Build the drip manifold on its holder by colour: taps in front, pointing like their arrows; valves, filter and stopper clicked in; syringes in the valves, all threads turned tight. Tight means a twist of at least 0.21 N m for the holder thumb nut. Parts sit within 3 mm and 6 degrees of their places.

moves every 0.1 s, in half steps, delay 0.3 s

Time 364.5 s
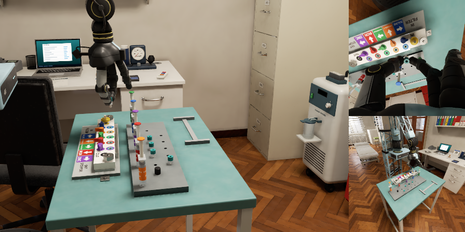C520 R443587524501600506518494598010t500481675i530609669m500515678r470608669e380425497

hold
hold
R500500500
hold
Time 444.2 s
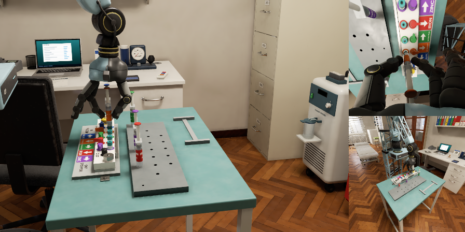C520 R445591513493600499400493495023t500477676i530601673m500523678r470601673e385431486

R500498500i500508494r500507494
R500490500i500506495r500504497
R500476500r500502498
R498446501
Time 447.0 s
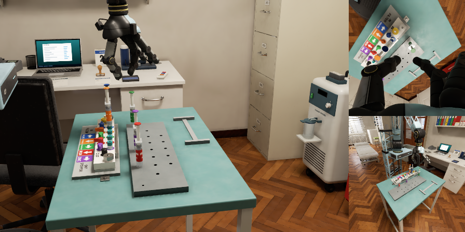C520 R457563532503600505567494574031t500472676i530625657m500526678r470622660e368418513

R511570517500560500500
R507594512500544500500
R505604507499522498500
R501600502499506498500
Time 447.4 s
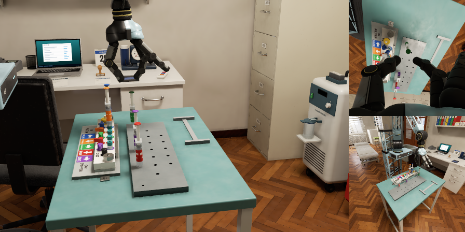C520 R460569536505600502595495530031t500472676i530625657m500526678r470622660e373420516

R498592501
R498568501
R500540500
R499516498
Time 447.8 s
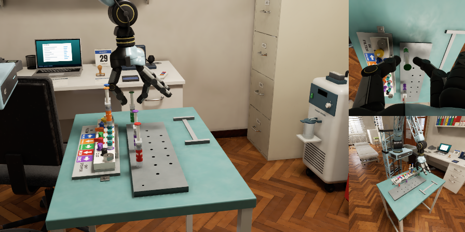C520 R461592538505600501599495515031t500472676i530625657m500526678r470622660e394428517

hold
hold
hold
hold
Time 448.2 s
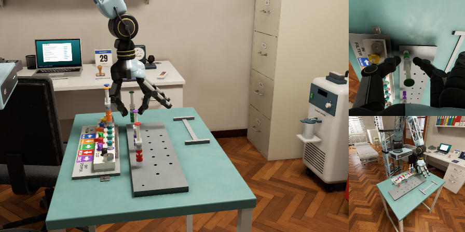C520 R461598537505600501599495516031t500472676i530625657m500526678r470622660e398431518

R500502500
R500506500
R500510500
R500514500
R500512500
R500510500t500502500m500497500r500503497
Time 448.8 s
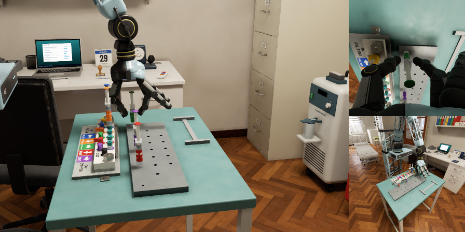C520 R461599537505600501599495516031t500472676i530625657m500526678r470622660e399431518

Rt500506500m500494500
hold
Rt500506500m500494500
Rt500506500m500494500
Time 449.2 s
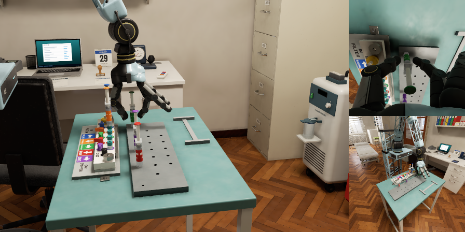C520 R461601537505600501599495516029t500473676i530625657m500525678r470621660e401432518

Rt500505500m500494500
Rt500505500m500494500
Rt500502499m500496498r500503497
Rt500503498i500496503m500494497r500500499
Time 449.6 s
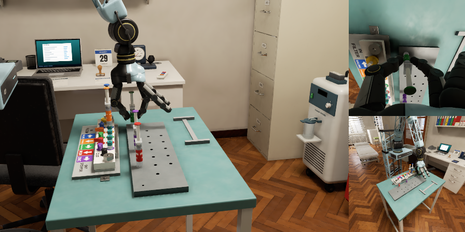C520 R461601537505600501599495516015t500480676i530625657m500518679r470621660e401432518

R500492500i500494505r500498502
R500476500i500493506r500498502
R501444497502506499500i500492506r500499501
R505416496502514499500i500492506r500499501
R513400489500534500500
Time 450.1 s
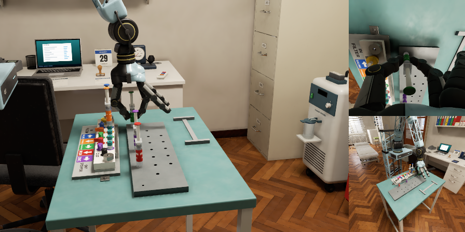C520 R461600537505600501599495516013t500480676i530621660m500517678r470617663e400432518

R524402485501554502500i500495503r500499501
R531426480501570502500e463482510
R530454478501578502500i500496502
R527480475501580502500
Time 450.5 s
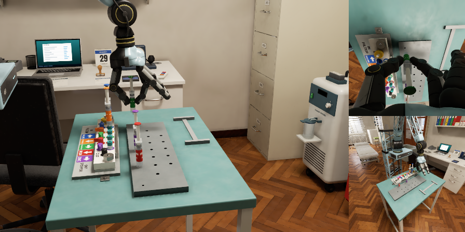C520 R462585536506600500600494503013t500480676i530613666m500517678r470616664e388425518

R525492476500580500500
R520500473498580501500
R514502474498580501500
R507500474498580501500
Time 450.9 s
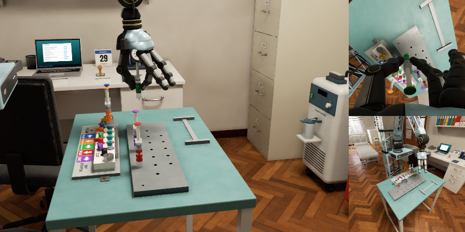C520 R468573531504600498583495444013t500480676i530608669m500517678r470615665e384423521

R500498472500580500500
R491500471500580500500
R486502469500580500500
R480500469498580501500
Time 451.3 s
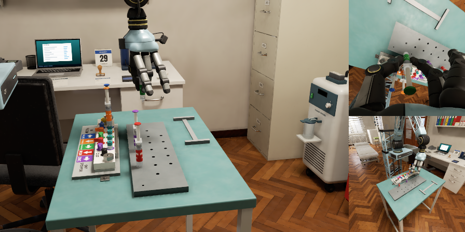C520 R471573526502600495544495410013t500480676i530607669m500517678r470615665e386424524

R473500467498578501500e488496502
R466500466498578501500
R461500463500580500500
R454500464500580500500
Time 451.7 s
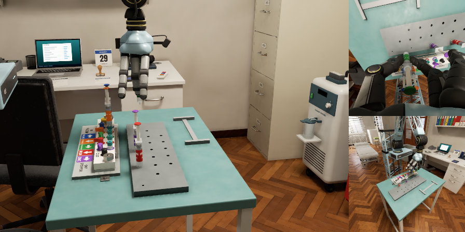C520 R468573519499600495486495401013t500480676i530607669m500517678r470615665e386424527

R452502463500580500500
R447510462500580500500
R445524463499576503500
R451544467499564503500
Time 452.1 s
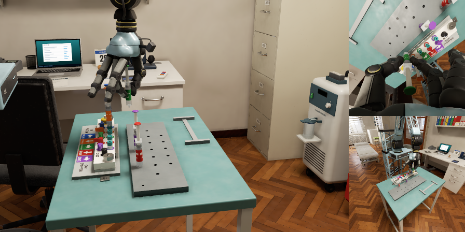C520 R460573512497600496433495426013t500480676i530607669m500517678r470615665e382423527

R465556475498548501500
R480546486500528500500
R492526496500512500500
R497510499
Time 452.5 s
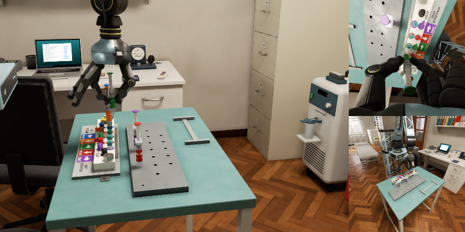C520 R448580504495600499403495476013t500480676i530608669m500517678r470615665e382423527

R500504500
hold
hold
hold
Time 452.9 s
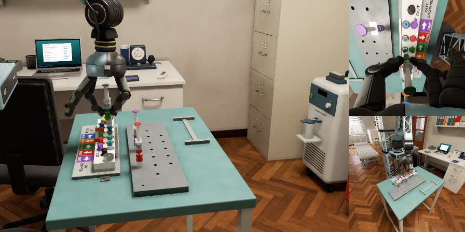C520 R446585503495600499401495485013t500480676i530607669m500517678r470615665e385424527

R502502499500502500500t500506498m500491497
R504506499501508502500t500509497i500496503m500486495r500498501
R506508498501510502500t500510496i500493504m500486494r500496503
R504510499t500507498i500492504m500490496r500495503
R500510500t500504499i500493503m500494498
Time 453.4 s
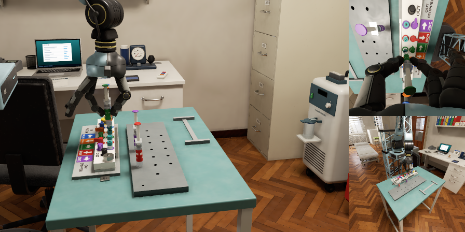C520 R446586503495600499401495485013t500480676i530608669m500516678r470615665e385424527

R497510503i500498501r500501499
R499510503i500501500r500498501
R499510503i500503499r500496502
R500510500
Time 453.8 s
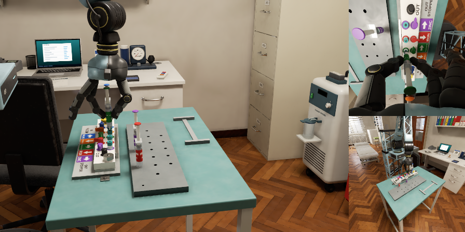C520 R447588503494600500401494489012t500481676i530599674m500516678r470609670e388425527

R500510500
R500510500r500497502
R498510501t500505498m500493497
R498510501t500506498i500499501m500491497r500496502
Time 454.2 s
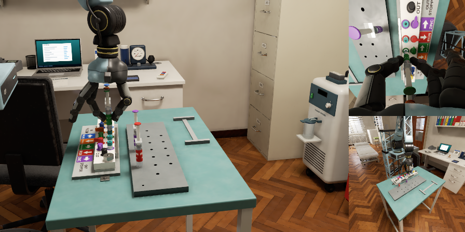C520 R447590503494600500401494489013t500480676i530601673m500516678r470605671e389426527

Rt500507498i500496502m500490497r500496502
Rt500507498i500495502m500488496r500496502
R500506500t500508497m500487495r500496502
Rt500509497i500497501m500485495r500496502
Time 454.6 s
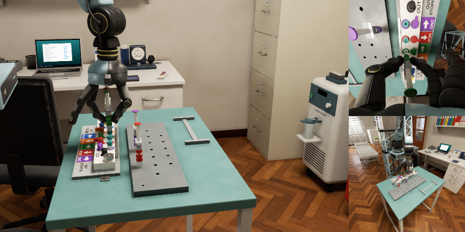C520 R447591503494600500401494489012t500481675i530602673m500516678r470603673e390427527

R500502500i500498501
R500498500r500497501
R500496500t500505498m500492497r500499500
R500496500t500501500i500501500m500499500r500501499
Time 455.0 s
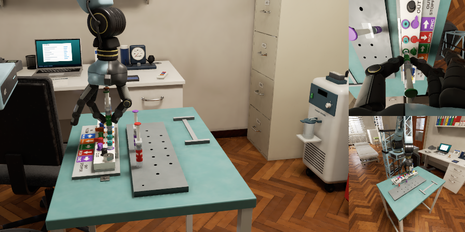C520 R447591503494600500401494489011t500482675i530596675m500516678r470597675e390427527

Rt500500499m500501500
Rt500499500
Rm500500499r500501500
Rt500499500m500501499
